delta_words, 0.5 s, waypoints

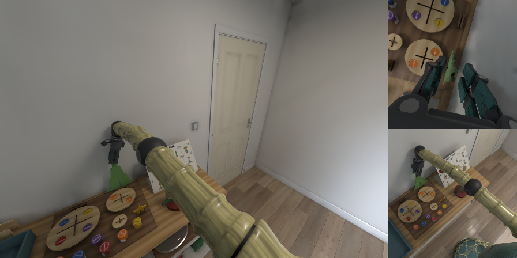R -549 543 721, -28 94 -20, -58 0 81, 36. Camera 828, 0 40 92, 100 0 0

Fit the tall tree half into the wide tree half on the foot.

R left 3 down 14 near 1 tipaway 0
